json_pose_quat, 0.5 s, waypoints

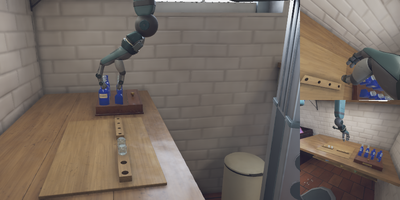R 515 73 970, 5 0 -100, 99 13 5, 36, tips 15 21 124, 24 72 126, 6 73 125. Camera 145 840 1159, 28 -92 -28, -96 -29 0
{"arm": {"position": [0.515, 0.073, 0.970], "rotation": [0.018, 0.659, 0.752, 0.018], "gripper": 0.036, "thumb": [0.015, 0.021, 0.124], "index": [0.024, 0.072, 0.126], "middle": [0.006, 0.073, 0.125]}}

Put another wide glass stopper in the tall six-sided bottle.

{"arm": {"position": [0.417, 0.233, 0.921], "rotation": [0.011, 0.493, 0.870, 0.020], "gripper": 0.037}}
